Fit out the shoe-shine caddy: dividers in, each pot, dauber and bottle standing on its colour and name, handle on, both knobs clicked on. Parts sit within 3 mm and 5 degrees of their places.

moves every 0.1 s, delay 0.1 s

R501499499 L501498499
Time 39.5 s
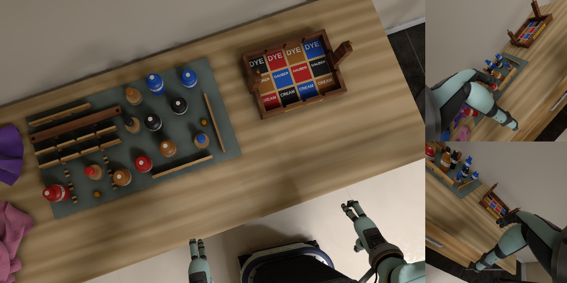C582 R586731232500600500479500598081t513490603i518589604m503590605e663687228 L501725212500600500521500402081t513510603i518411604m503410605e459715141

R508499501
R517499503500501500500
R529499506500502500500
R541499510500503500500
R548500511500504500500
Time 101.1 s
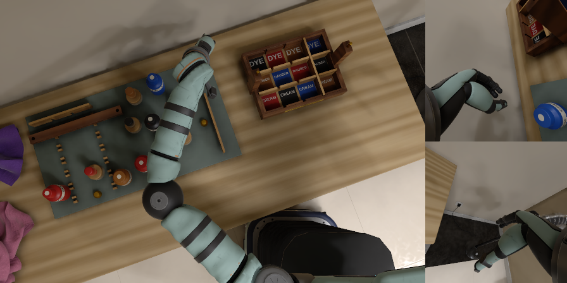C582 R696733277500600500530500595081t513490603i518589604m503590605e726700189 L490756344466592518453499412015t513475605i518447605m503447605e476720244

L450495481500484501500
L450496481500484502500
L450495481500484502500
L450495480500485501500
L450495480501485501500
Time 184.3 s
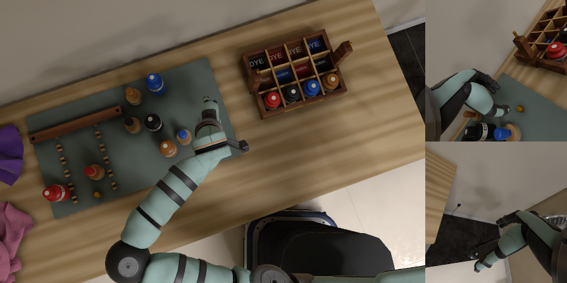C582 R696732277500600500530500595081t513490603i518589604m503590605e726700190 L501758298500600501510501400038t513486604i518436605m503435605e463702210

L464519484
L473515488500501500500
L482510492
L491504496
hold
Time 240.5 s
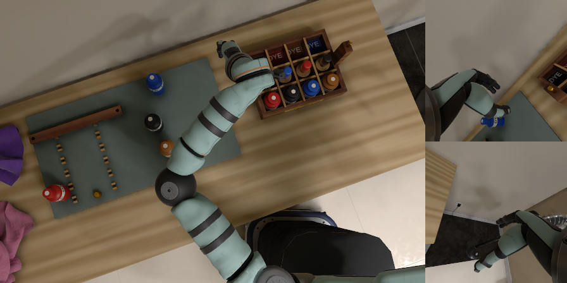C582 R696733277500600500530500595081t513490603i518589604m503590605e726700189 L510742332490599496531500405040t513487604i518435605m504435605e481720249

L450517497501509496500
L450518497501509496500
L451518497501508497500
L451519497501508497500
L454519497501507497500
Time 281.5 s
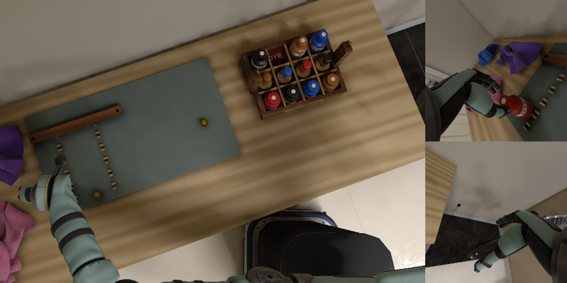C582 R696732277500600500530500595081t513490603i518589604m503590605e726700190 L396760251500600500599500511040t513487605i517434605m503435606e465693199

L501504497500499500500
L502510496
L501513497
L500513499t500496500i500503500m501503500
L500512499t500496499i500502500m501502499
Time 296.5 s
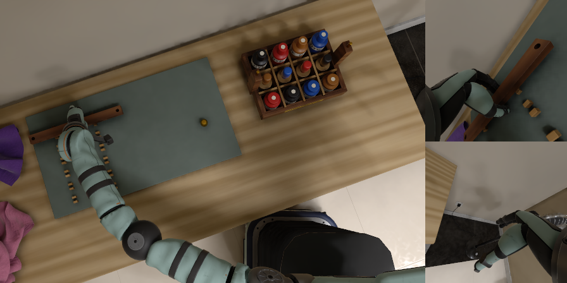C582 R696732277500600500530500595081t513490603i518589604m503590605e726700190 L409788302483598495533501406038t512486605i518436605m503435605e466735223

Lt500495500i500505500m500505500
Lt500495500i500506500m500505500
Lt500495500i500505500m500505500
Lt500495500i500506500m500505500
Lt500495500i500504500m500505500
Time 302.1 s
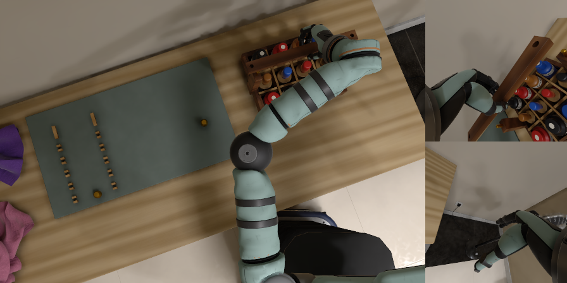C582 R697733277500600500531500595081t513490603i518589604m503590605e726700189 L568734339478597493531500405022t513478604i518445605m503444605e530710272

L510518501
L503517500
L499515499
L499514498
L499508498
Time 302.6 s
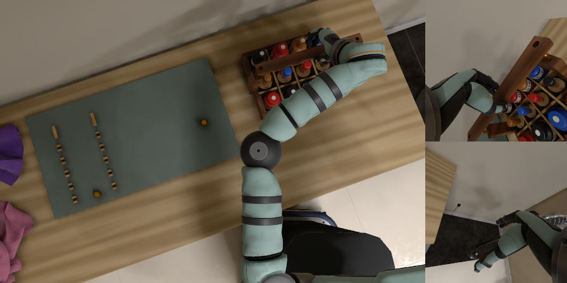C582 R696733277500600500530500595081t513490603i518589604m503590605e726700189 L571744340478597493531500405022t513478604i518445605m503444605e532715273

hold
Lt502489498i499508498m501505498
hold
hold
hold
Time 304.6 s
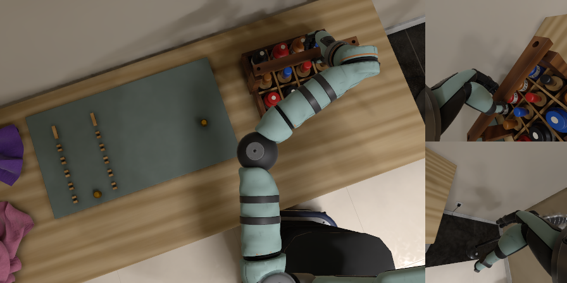C582 R696733276500600500531500595081t513490603i518589604m503590605e726700189 L570748341478597493528499404022t513479605i518445605m504444605e530718273

L499502499
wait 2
L498499499
L498497499
L498497499501499500500
L498496498503498501500
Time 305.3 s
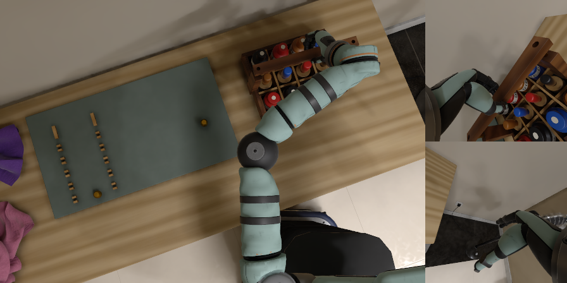C582 R696733277500600500531500595081t513490603i518589604m503590605e726700190 L570748341478597493529500404022t513478605i518445605m504444605e530718273

L499496497
hold
hold
hold
L499498499
L500498499501499501500
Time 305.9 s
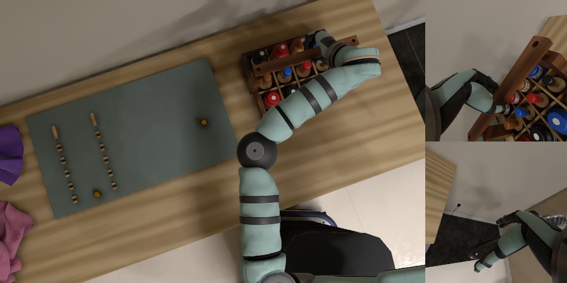C582 R696733277500600500531500595081t513490603i518589604m503590605e726700189 L570747341477597495530502405022t513478605i518445605m504444605e530717273

hold
L499500498500500500500
L499501498
L499501499
L499501499
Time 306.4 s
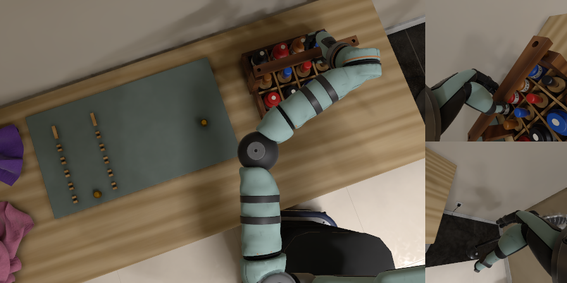C582 R696733277500600500531500595081t513490603i518589604m503590605e726700189 L571748341477597495530502405022t513478605i518445605m504444605e531718273

L499501498
L499500498
hold
hold
L498500498499500500500
L498502498498500500500
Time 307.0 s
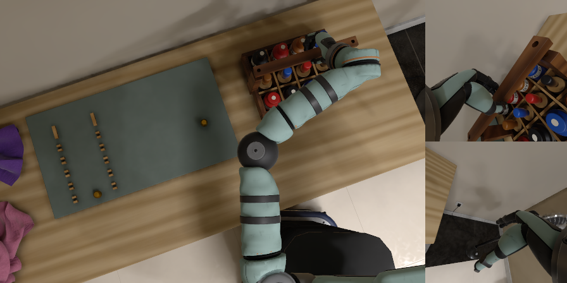C582 R696733277500600500530500595081t513490603i518589604m503590605e726700189 L570749341477597494530502405022t513478605i518445605m504444605e531718273

L498504499498500499500
L499506499
L499506498
L499506498
L499504499
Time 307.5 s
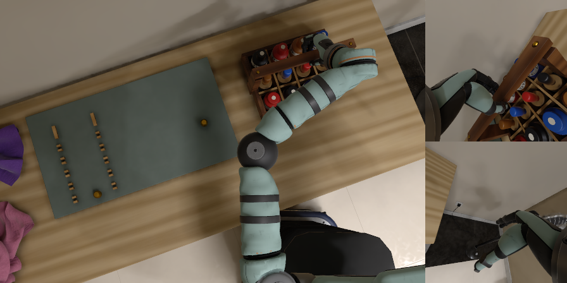C582 R696733277500600500530500595081t513490603i518589604m503590605e726700189 L570753341477597492530500405022t513478605i518445605m504444605e531720273

L499503499t501491498i500506498m500503499
L499501498t500497500i500502500m500501500
Lt500501500i500499500m500499500
Lt500501500i500499500m500498500
Lt500502500i500498500m500498500
Lt500502500i500497500m500497500
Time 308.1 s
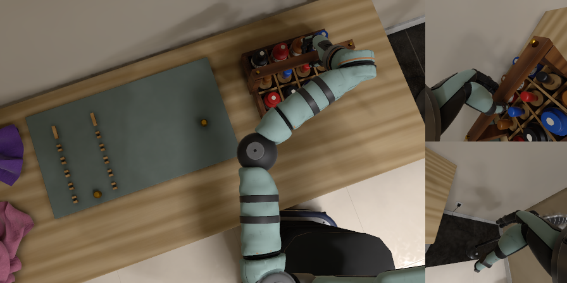C582 R696733277500600500531500595081t513490603i518589604m503590605e726700189 L570754341477597492530500405025t512480605i518443606m504443605e531721273

Lt500505500i500494500m500494500
Lt500505500i500493500m500494500
hold
hold
hold
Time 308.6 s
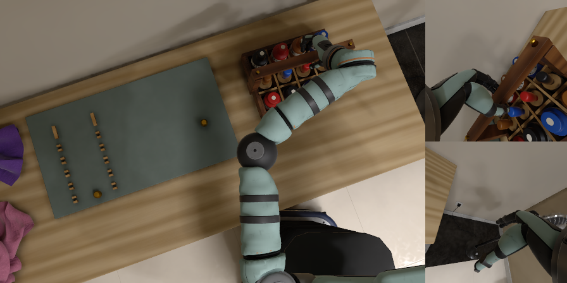C582 R696733277500600500530500595081t513490603i518589604m503590605e726700189 L570754341477597492530500405038t512486605i518435606m504436605e531721273

hold
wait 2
L499489498
L499480498
L499478499
L498480498500499500500t500499500i500501500m499501500
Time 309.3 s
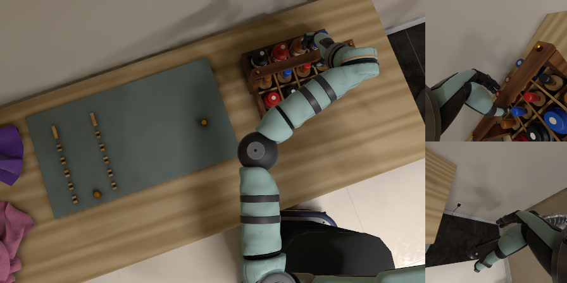C582 R696733277500600500530500595081t513490603i518589604m503590605e726700189 L570748341477597493530500405038t512486605i518435606m504436605e531718273

L494478495500498500500
L488476492501497500500m500501500
L477482486501495500500
L466490479501494499500
L458498474501493499500
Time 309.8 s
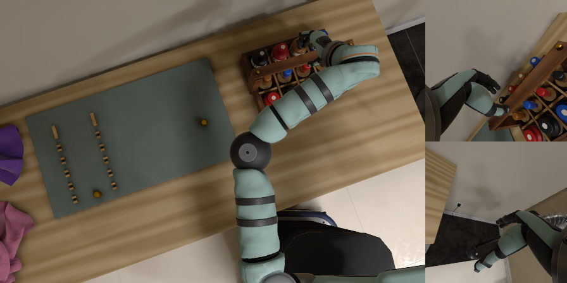C582 R697733277499600500530500595081t513490603i518589604m503590605e726700189 L561739335479597493537501407036t512485605i518436606m504437605e521713271

L454503472501491499500
L454504471501490499500
L454505471501489499500
L454505471501489499500
L453506471500488499500
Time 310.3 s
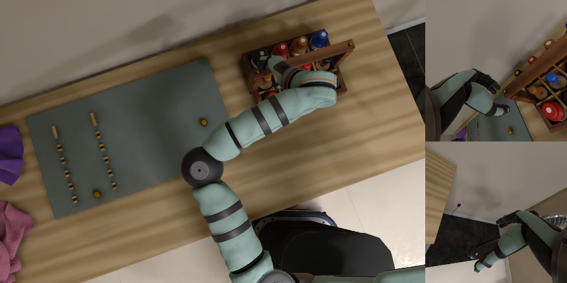C582 R696733277500600500530500595081t513490603i518589604m503590605e726700189 L537742320482598493553504415036t512485605i518436606m504437605e496710261

L453508471501488499500
L453509472501487498500e466500471
L454510472501487498500e469502470
L454511472501487499500
L454512471501486499500
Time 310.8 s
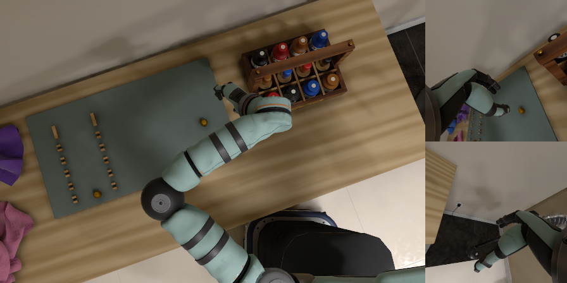C582 R696733277500600500530500595081t513490603i518589604m503590605e726700189 L512747305487599492571504430036t512485605i518436606m504437605e477708243

L455512472502486499500
L456513472502486499500
L455515472502486498500
L456515473502487498500
L456515473502487499500
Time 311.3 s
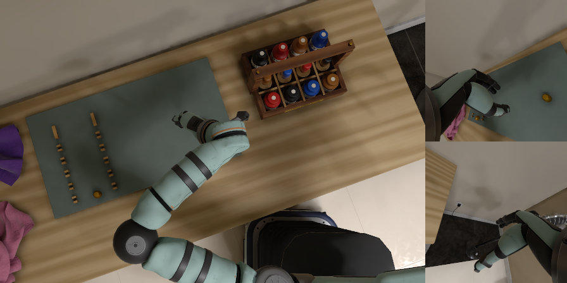C582 R696732277500600500530500595081t513490603i518589604m503590605e726700189 L487756290492599494587504451036t512485605i518436606m504437605e466705222

L457515473502487499500
L457515473501487499500
L457516473501487499500
L457516473502488499500
L457516473502488499500
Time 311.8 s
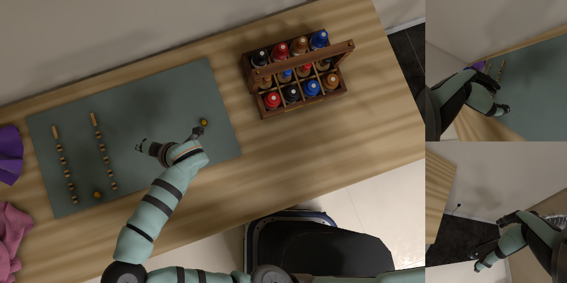C582 R696732277500600500530500595081t513490603i518589604m503590605e726700190 L464765276496600496596503474036t512485605i518436606m504437605e464698204

L457515473502488499500
L457515473502489499500
L457515473502490499500
L457515472502491499500
L458515473501492499500
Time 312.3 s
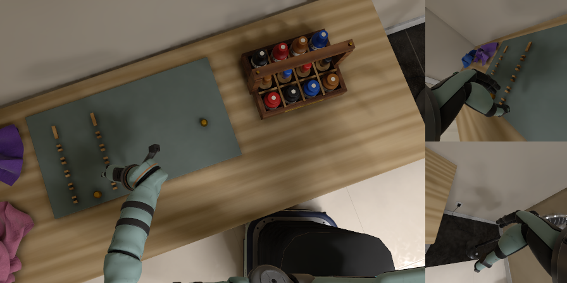C582 R696732277500600500530500595081t513490603i518589604m503590605e726700190 L440775261499600499600501494036t512485605i518436606m504437605e465692195

L460514475501493500500
L464513477501494500500
L473510482501495500500
L481506487
L491502493
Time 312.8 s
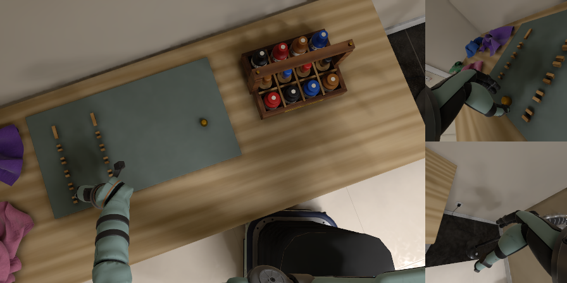C582 R696732277500600500530500595081t513490603i518589604m503590605e726700190 L422782250500600500600500504036t512485605i518436606m504437605e465692195

L498499498500499500500
hold
L501498499
L501499499
L502506499
L503513499t500497500i500504500m500503500
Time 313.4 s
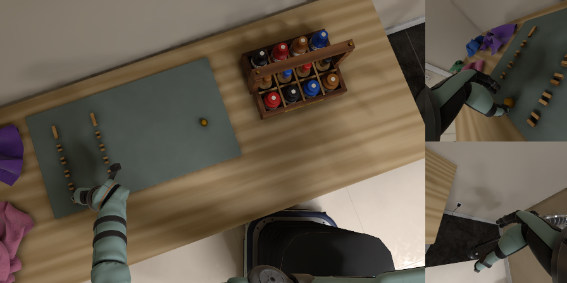C582 R696732277500600500530500595081t513490603i518589604m503590605e726700190 L422782250500600500600500505036t512485605i518436606m504437605e465693195

L502515499500500501500t501495499i500503499m500501499
L501513499t501491498i500506499m500503499
L501507499t500498500i500502500m500501500
Lt500496499i500503499m500502500
Lt500503501i500499501m500501501
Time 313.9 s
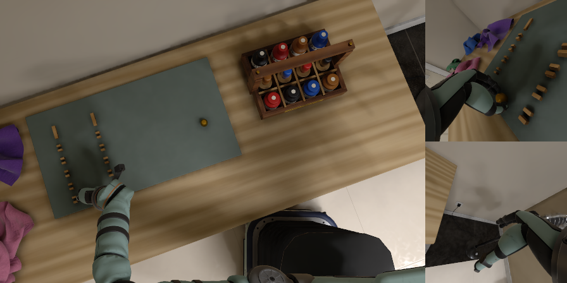C582 R696732277500600500530500595081t513490603i518589604m503590605e726700190 L422789250499600500600501505027t513479604i518441605m504439605e464696198

Lt500499500i500502500m500502500
Lt500498501i500503501m500504501
Lt500496500i500505500m500505500
Lt500496500i500505500m500505500
Lt500495500i500506500m500506500
Lt500501500i500501500m500505500
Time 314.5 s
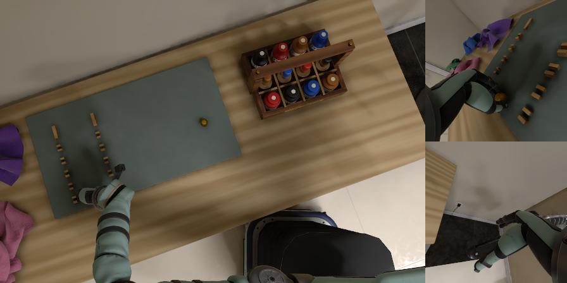C582 R696732277500600500531500595081t513490603i518589604m503590605e726700190 L422789250499600500600501505019t513476605i518446606m504445605e464696198

Lt500499500i500502500m500501500
L500499499t500494498i500504498m500500499
Lt500490498i500506498m500501499
Lt500492498i500504499
L500497499
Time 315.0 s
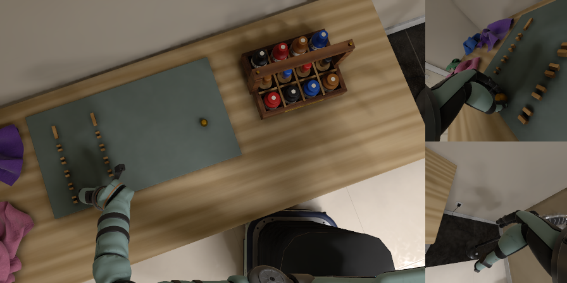C582 R696732277500600500531500595081t513490603i518589604m503590605e726700190 L422789250499600500600501505016t513476605i518447605m504447605e464696198

L501488499i499505499
L501478499m500503499
L501475499
L500478499
L500487499t501493498
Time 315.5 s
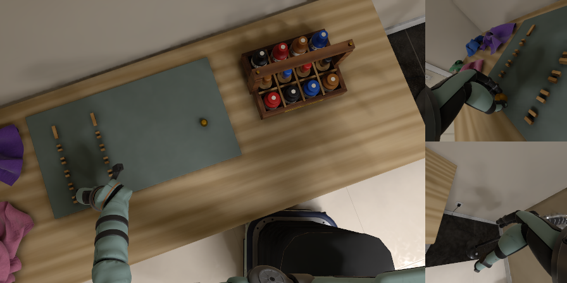C582 R696732277500600500531500595081t513490603i518589604m503590605e726700190 L422781250499600500600501505016t513476604i517447606m504447605e466691194

hold
hold
Lt501492498
Li500506498
L502498499
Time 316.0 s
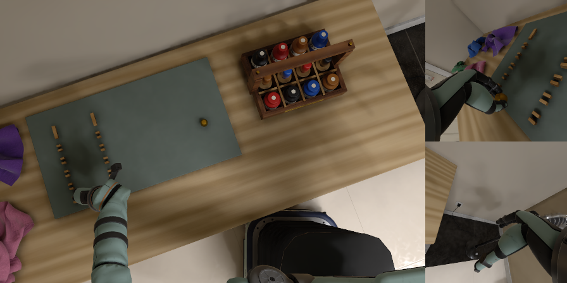C582 R696732277500600500531500595081t513490603i518589604m503590605e726700190 L422779250499600500600501505016t513476604i518447606m504447605e466691194

hold
hold
hold
L509494505500502500500e499502497
L519490512500504500500
L529485519500506500500
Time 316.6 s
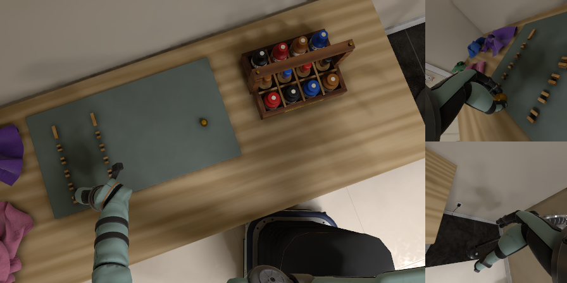C582 R696732277500600500531500595081t513490603i518589604m503590605e726700190 L425778252499600500600501503016t513476604i518448605m504447605e466691193

L536482524500508500500
L540480527500510500500
L542479528501511500500
L542479528501513500500
L542480528500514500500
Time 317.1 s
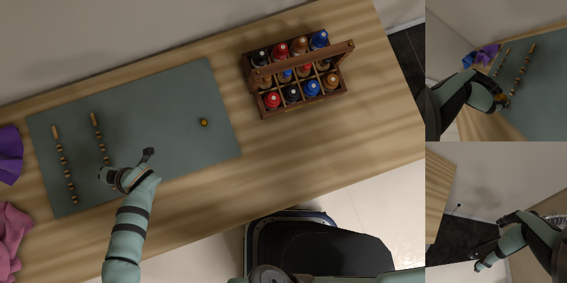C582 R696733277500600500531500595081t513490603i518589604m503590605e726700190 L446768266498600501599502485016t513476604i518448605m504447605e466692195

L542480529500515499500
L542479529500515499500
L542479528500516500500
L542480528500516500500
L542481528500516500500
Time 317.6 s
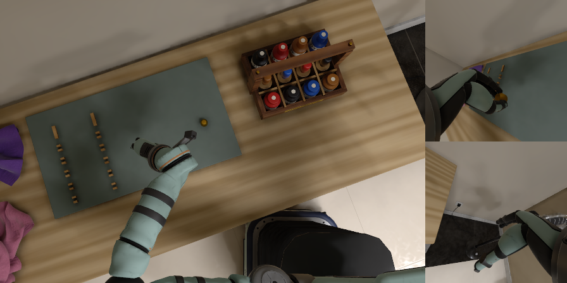C582 R696732277500600500531500595081t513490603i518589604m503590605e726700190 L469758282498600500590502457016t513476604i518448605m504447605e464698205

L542481528500517500500
L543482529501517500500
L543483529501516500500e507512536
L543484529500516500500
L544485529500516500500
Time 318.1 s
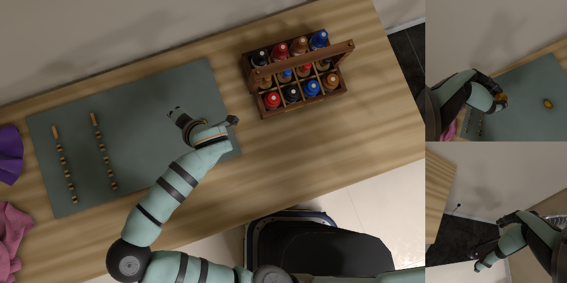C582 R696733277500600500531500595081t513490603i518589604m503590605e726700190 L493748299498600501573502431016t513476604i518448605m504447605e466705224

L543488529501515500500
L543490530501514499500
L544492530501514499500
L544494529501513500500
L544495529501511500500
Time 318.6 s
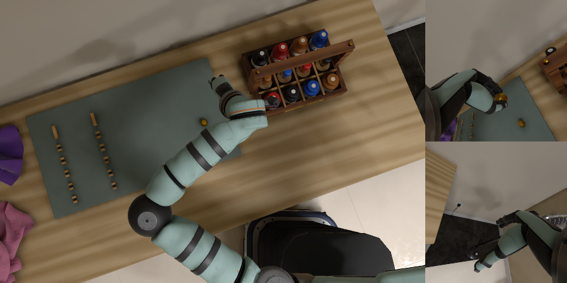C582 R696733277500600500531500595081t513490603i518589604m503590605e726700190 L517743316498600501551502414016t513476604i518448605m504447605e478711245

L541496528501509500500
L534497522500507500500
L524497516501505500500m500504498
L513501509
L504505502501501499500
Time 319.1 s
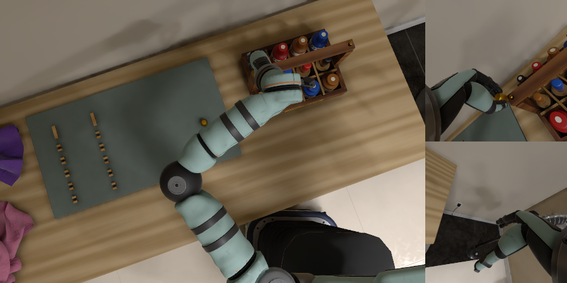C582 R696733277500600500531500595081t513490603i518589604m503590605e726700189 L536742329498600501538502408016t513476604i518448605m504447605e491714258

L500504499
hold
L499499499
hold
hold
hold
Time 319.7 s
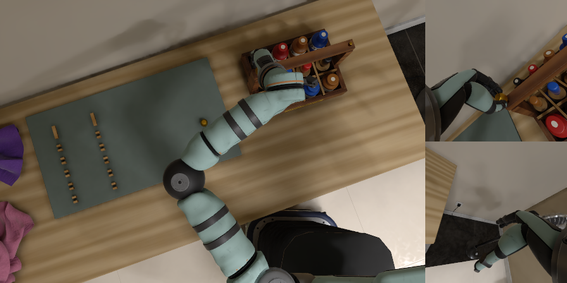C582 R696733277500600500531500595081t513490603i518589604m503590605e726700189 L537744329498600502537502407016t513476604i518448605m503447605e490714258

hold
L498498499
hold
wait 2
L499503499500500501500
L499506500501500502500
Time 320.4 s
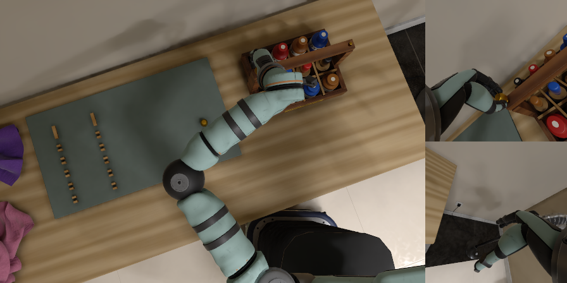C582 R696733277500600500531500595081t513490603i518589604m503590605e726700189 L536744330498600502537502407016t513476604i518448605m503447605e490715258

L499505500
L499503499
L500502498
L500502498
L499503499
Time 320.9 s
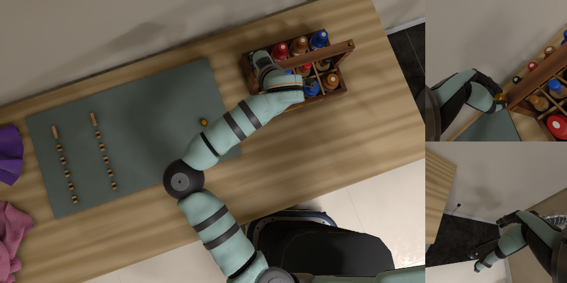C582 R696733277500600500530500595081t513490603i518589604m503590605e726700189 L536747330497600503537504407016t513476604i518448605m503447605e490716258

L499502499
L500501499
hold
hold
L499498499
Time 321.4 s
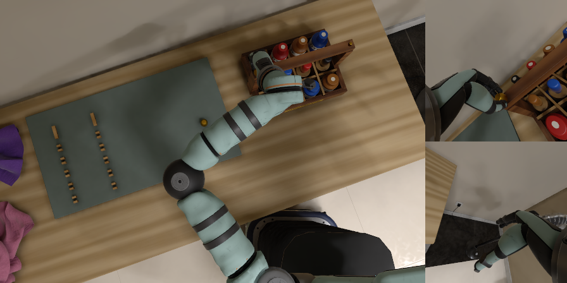C582 R696733277500600500530500595081t513490603i518589604m503590605e726700189 L536748330497600503537504407016t513476604i518448605m503447605e490717258

hold
hold
Lt500494499i500504499m500502500
Lt500498500i500501500m500501500
Lt500501500i500499500m500499500
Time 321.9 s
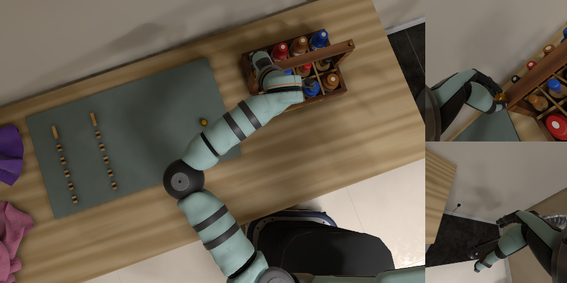C582 R696733277500600500531500595081t513490603i518589604m503590605e726700189 L536748330497600503537504407017t513476605i518447606m503447605e490717258

Lt500501500i500499500
Lt500502500i500498500m500498500
Lt500502500i500497500m500497500
Lt500504500i500494500m500495500
Lt500503500
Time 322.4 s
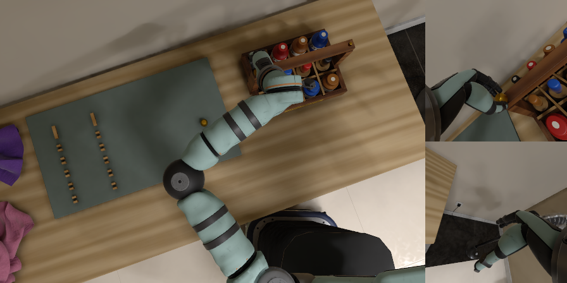C582 R696733277500600500530500595081t513490603i518589604m503590605e726700189 L536748330497600503537504407023t513479605i518444606m503444605e490717258

Lm500497500
hold
hold
hold
L499496499499500498500
L498493499497500497500t500496500i500504500m500503500
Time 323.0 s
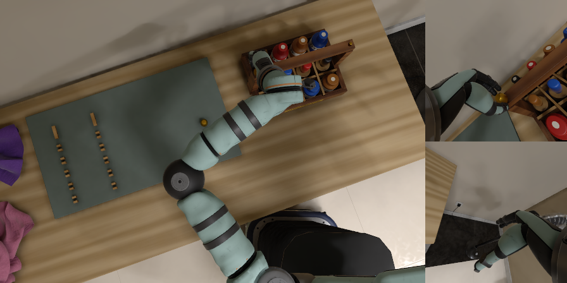C582 R696733277500600500530500595081t513490603i518589604m503590605e726700189 L536748330498600502537503407028t513481605i518440606m503441605e490717258

L498491498498500498500t500493500i500506500m500505500
L499491498i500506500m500505500
L499493499t500495500i500507500m500505500
L499494499t500495500i500507500m500505500
L500495499t500495500i500506500m500505500
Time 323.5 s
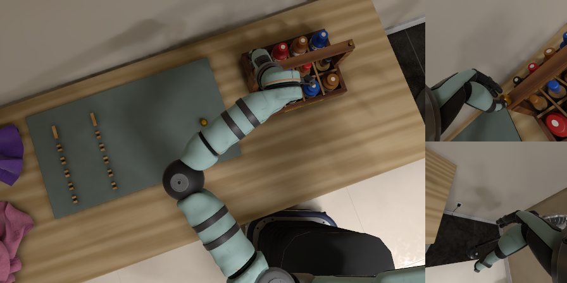C582 R696733277500600500531500595081t513490603i518589604m503590605e726700189 L536745330499600500537500407013t513474605i518449606m503448605e490715258

Lt500495500m500505500
Lt501488496i499509497m500504498
L499500499t500498500i500501500m500502500
L499502499i500499500
L499503499
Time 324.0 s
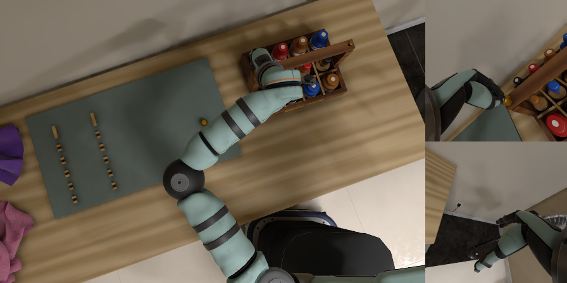C582 R696733277500600500530500595081t513490603i518589604m503590605e726700189 L536745330499600500537500407001t513467604i518454605m503452605e490715258

L499505499
L499508499
L499511499
L499513499t499502500m500501500
L499513500
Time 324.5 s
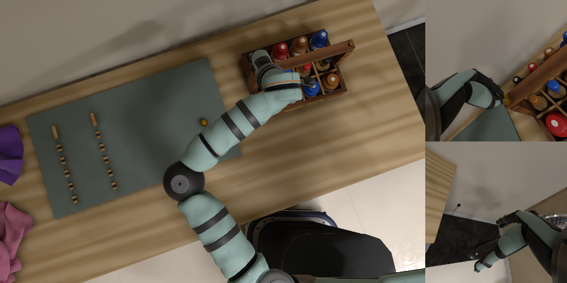C582 R697732276500600500531500595081t513490603i518589604m503590605e726700190 L536746329499600501538501407002t513466604i518453605m503451605e490716257

Lt499504501
hold
Lt500498500i499504499m500501500
L499512500t500496499i499505499m500502500
L499509500
L499505500i500505498
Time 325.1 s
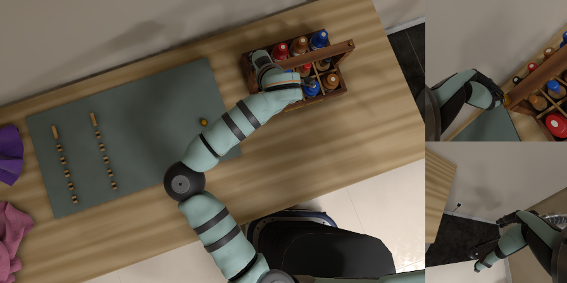C582 R697733276500600500531500595081t513490603i518589604m503590605e726700190 L536746330499600501538501407002t513466603i517453606m503451605e490716258

L498502500
L499498499i500504498m501501499
L499496499t500500499i500499500m501498500
L499495498t500509501i500491501m500492501
Lt500514501i500485501m500488501
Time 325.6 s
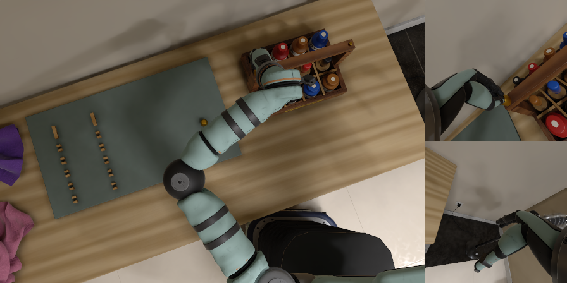C582 R696733277500600500530500595081t513490603i518589604m503590605e726700190 L536745330499600500537500407004t513468603i518453605m504450605e490715258

Lt500513501
L499500499
L499503499
L499505499
L499505499
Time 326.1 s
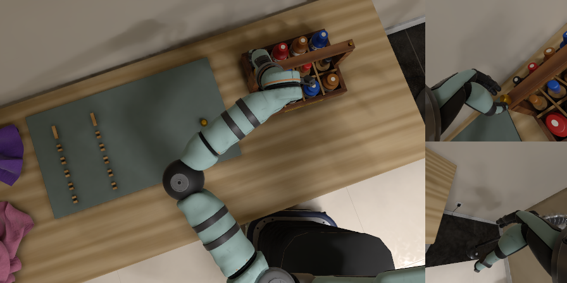C582 R696732277500600500530500595081t513490603i518589604m503590605e726700189 L536746330499600500537500407027t513480604i518441605m504441605e490716257

L500506499
L500506499
L500505499
L499504499
hold
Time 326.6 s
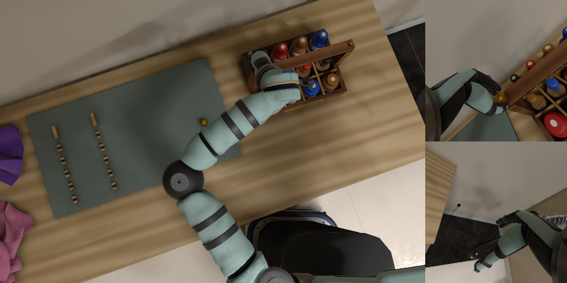C582 R696733277500600500531500595081t513490603i518589604m503590605e726700189 L536749330499600500537500407027t513480604i518441605m504441605e490717257

hold
Lt500497500i500503500m500503500
Lt500495500i500505500m500505500
Lt500495500i500505500m500505500
Lt500496500i500505500m500506500
Lt500501500i500505500m500506500
